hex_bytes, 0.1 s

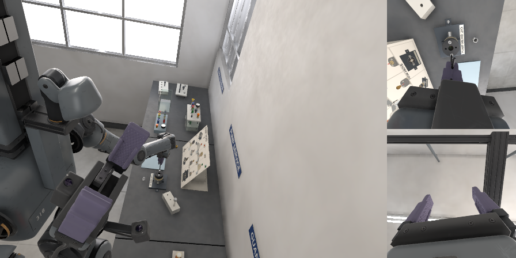R -47 208 185, 38 -92 -6, 20 2 98, 94. L -9 1214 1136, 0 100 0, -95 0 31, 4. Base. Camera 1398, 11 62 78, 99 -17 0

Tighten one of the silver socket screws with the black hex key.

800800800800800800000800800800800800800FFF800800800
